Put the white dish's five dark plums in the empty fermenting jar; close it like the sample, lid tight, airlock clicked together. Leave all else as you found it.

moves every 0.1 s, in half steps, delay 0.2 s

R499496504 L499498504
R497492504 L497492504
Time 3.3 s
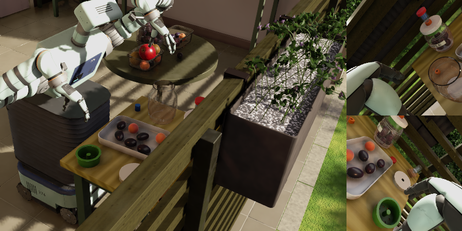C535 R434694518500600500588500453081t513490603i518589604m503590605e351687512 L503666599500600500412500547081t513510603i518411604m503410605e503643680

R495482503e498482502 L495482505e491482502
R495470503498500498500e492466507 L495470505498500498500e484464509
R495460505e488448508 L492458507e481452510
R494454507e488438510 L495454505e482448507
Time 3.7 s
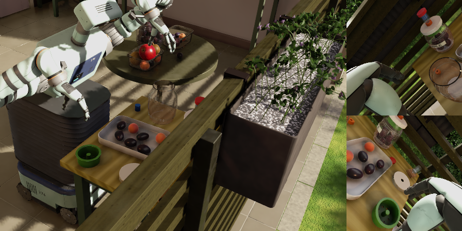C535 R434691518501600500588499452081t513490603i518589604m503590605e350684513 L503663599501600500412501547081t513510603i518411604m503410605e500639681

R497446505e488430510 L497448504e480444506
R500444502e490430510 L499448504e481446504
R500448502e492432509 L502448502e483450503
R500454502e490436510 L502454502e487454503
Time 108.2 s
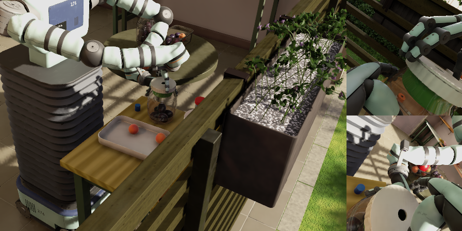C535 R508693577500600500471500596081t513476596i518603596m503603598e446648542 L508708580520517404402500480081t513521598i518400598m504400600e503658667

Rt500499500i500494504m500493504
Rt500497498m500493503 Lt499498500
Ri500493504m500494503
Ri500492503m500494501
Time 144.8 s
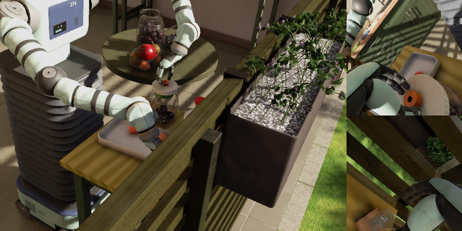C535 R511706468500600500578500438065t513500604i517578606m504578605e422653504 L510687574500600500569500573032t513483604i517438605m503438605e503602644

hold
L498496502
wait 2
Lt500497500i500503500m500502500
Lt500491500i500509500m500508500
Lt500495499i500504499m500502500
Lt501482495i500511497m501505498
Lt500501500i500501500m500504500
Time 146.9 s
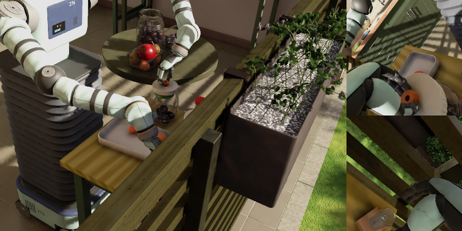C535 R510705468500600500578500438065t513500604i517578606m504578605e422653504 L510689575500600499569501573020t514476604i518443605m503442604e504604644

L505522503t500489497m501505499
L505524503
L505526505t501487496i499510497m501506499
L505528505
L505528505t501485496i499512497m500507499
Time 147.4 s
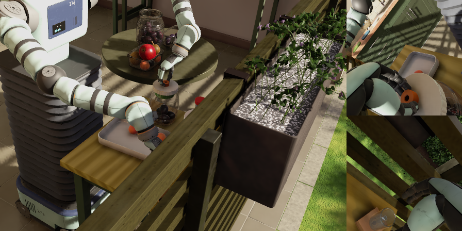C535 R511705468500600500578500438065t513500604i517578606m504578605e422653504 L510689575500600499569501573020t514475603i518444605m504442604e504605644

L507528506
Lt501483495i499513497
L503520505
L499514504t501481494i499514496m501508499
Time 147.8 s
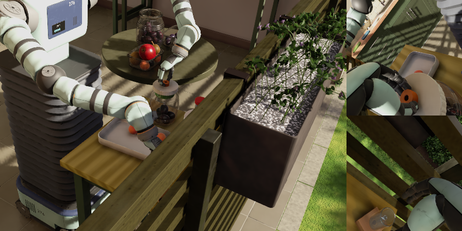C535 R510705468500600500578500438065t513500604i517578606m504578605e422653504 L511689575500600499569501573019t514475603i518444605m503443604e504605644

L499510504
L497506504t502479493i499515495m501508498
L497506504t502478492m500509498
Lt502476491i499516494m500509497
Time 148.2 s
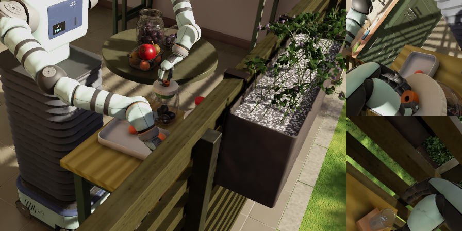C535 R511706468500600500578500438065t513500604i517578606m504578605e422653504 L510689575500600499569501573019t514475603i518445605m503443605e504604644

hold
Lt502474490i499516494m501509497
R498500502t500504500i500498500m500497500 L497504504t502480493i499512496m501507498
R500512502t500506500i500496500m500495500 L496482501t500493498i500504499m500502499
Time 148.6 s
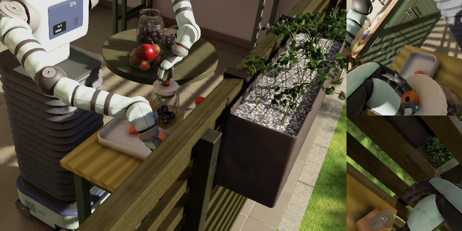C535 R511705468500600500578500438065t513500604i517578606m504578605e422653504 L510689575500600499569501573018t513476604i518446605m503443604e504603644

R499528504t500506500m500495500 L493460505t500501500i500499500m500499500
R497536504t500506500i500496500m500495500 L494444521t500502500i500498500
R495538505t500505500i500496500m500495500 L497446544t500511501i500491501m500493501
R495534505t500505500i500496500m500495500 L503472574t500514501i500487501m500488501
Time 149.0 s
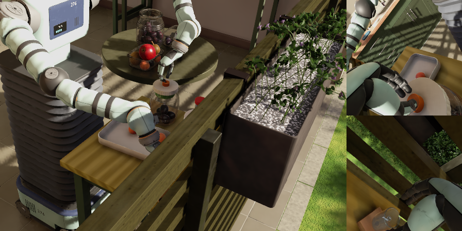C535 R512712468500600500578500438054t513506604i517574606m504573605e423655506 L510682576500600500569500573017t513475603i518446604m503443604e502598647

R497528505t500505500i500496500m500495500 L505502595t500514501i500487501m500488501e507508581
R497522504t500505500i500496500m500495500 L507516602i500491500e509524596
R497518504i500496500m500495500 L508520598e503524584
R495508503t500504500i500495500m500495500 L504516580i500498500e497516565
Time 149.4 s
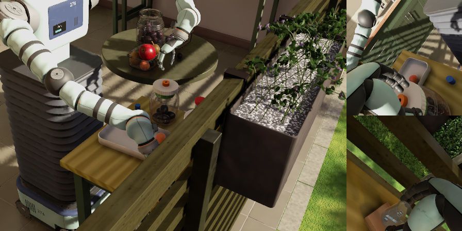C535 R511719468500600500578500438043t513512604i517569606m504567605e427657510 L511680595500600499569501573045t513489604i518432605m503431606e502597665

Rt500504500i500495500m500495500 L500512559m501499500e498520549
Rt500504500i500495500m500495500 L498504530t499501500e499512524
R493496503t500504500i500494500m500495500 Le502506502
Ri500494500m500498500 L498498500
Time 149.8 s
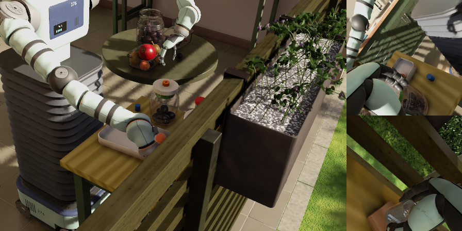C535 R512720468500600500578500438033t513516604i517563606m504561605e427657511 L512683608500600499569501573049t513492605i518430605m504429606e501600677

Rt500499500i500494500m500501500
Rt499500500i500498500m500499500
Rt500508499i500496499m500496499
Rt501516497i500492498m500494499
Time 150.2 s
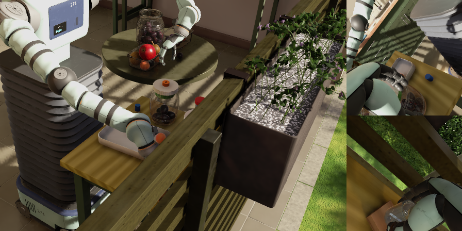C535 R512720468500600500578500438031t513516605i517558606m504560605e427657511 L512683608500600500569500573050t512492605i518430605m504429606e501600677

Rt501512498i500494498m500496499
Rt501513497i500493498
R493496503t501513497i500492498m500495498 L498498500
hold
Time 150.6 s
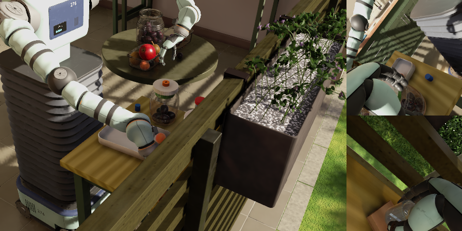C535 R511720468500600500578500438028t513518604i518558605m504559606e427657511 L512683608500600500569500573050t512492605i518430605m504429606e501600677

Rt501513497i499491498
Rt501514497 L498496500
hold
R495486503t501515496i500490497
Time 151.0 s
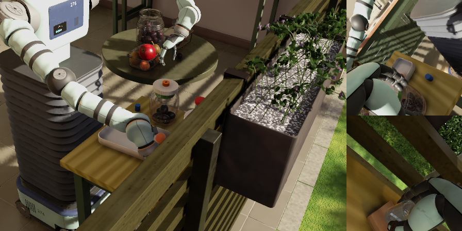C535 R511720468500600500578500438027t513518604i518558605m503559605e427658511 L512683608500600500569500573050t512492605i518430605m504429606e501600677

R495468503m500494498
R494450507500498500500t501516496
R495438515500494500500
R496434538500492500500t501517495i499489497e474484470
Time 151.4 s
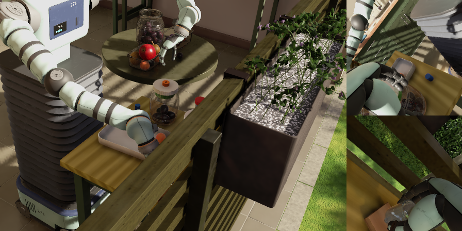C535 R511715469500600500578500438027t513518604i518557605m503559605e423657507 L512683608500600500569500572050t512492605i518430605m504429606e501600677

R497438571500490500500t501518495e473488472
R497446591502490500500e479494481
R497452600502490500500m501493498
R499454604502488500500
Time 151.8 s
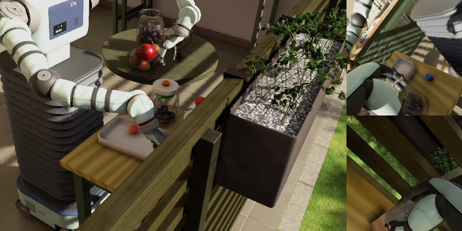C535 R511702482500600500582500443027t513519604i518558605m503559605e417655500 L512683608500600500569500573050t512492605i518430605m504429606e501600677

R501456604502488500500
R501458604500488500500
R499458604500488500500
R499456604502490500500
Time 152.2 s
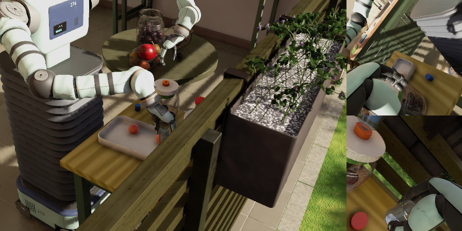C535 R511693504500600499587499451027t513519604i518558605m504559605e417654500 L512683608500600500569500573050t512492605i518430605m504429606e501600677

R501456604502490500500
R501456602502490500500
R499458602502490502500e537478526
R499456602500488502500
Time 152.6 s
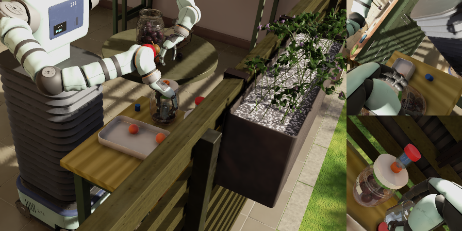C535 R511684527501600500591499458027t513519604i518558605m504559605e423652504 L512683608500600500569500572050t512492605i518430605m504429606e501600677

R499456602500488500500
R497456602502490500500
R497456600502490500500
R497460600500488500500
